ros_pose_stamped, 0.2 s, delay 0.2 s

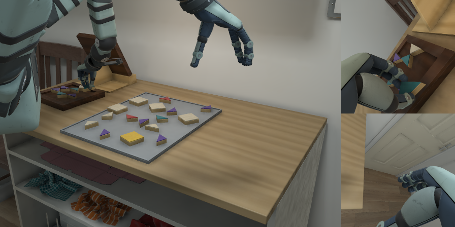R 480 -251 337, 0 0 -100, 100 0 0, 81, tips 13 -10 103, 18 89 104, 3 90 105, -11 90 102. L 278 493 78, -9 18 -98, 44 -88 -20, 17, tips 13 -24 105, 20 -54 106, 5 -54 106, -8 -35 50. Base. Camera 196 -854 499, 28 88 -38, 96 -30 0
right_pose: {position: {x: 0.4805, y: -0.2512, z: 0.3368}, orientation: {x: -0.707, y: -0.707, z: 0.000, w: 0.001}}
right_gripper: {position: 0.0806}
right_thumb: {thumb_x: 0.0125, thumb_y: -0.0103, thumb_z: 0.1033}
right_index: {index_x: 0.0178, index_y: 0.0890, index_z: 0.1043}
right_middle: {middle_x: 0.0033, middle_y: 0.0896, middle_z: 0.1053}
right_ring: {ring_x: -0.0106, ring_y: 0.0899, ring_z: 0.1022}
left_pose: {position: {x: 0.2777, y: 0.4926, z: 0.0780}, orientation: {x: -0.968, y: -0.229, z: 0.022, w: 0.097}}
left_gripper: {position: 0.0172}
left_thumb: {thumb_x: 0.0126, thumb_y: -0.0240, thumb_z: 0.1046}
left_index: {index_x: 0.0197, index_y: -0.0535, index_z: 0.1055}
left_middle: {middle_x: 0.0050, middle_y: -0.0539, middle_z: 0.1056}
left_ring: {ring_x: -0.0084, ring_y: -0.0349, ring_z: 0.0497}
base: {forward: 0.0000, left: 0.0000, turn_left: 0.000}

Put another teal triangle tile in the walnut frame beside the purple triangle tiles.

left_pose: {position: {x: 0.2167, y: 0.5709, z: 0.0739}, orientation: {x: -0.949, y: -0.266, z: 0.044, w: 0.164}}
left_gripper: {position: 0.0025}
left_thumb: {thumb_x: 0.0128, thumb_y: -0.0300, thumb_z: 0.1033}
left_index: {index_x: 0.0191, index_y: -0.0503, index_z: 0.1047}
left_middle: {middle_x: 0.0050, middle_y: -0.0508, middle_z: 0.1046}
left_ring: {ring_x: -0.0084, ring_y: -0.0345, ring_z: 0.0500}
base: {forward: -0.0002, left: 0.0001, turn_left: 0.000}
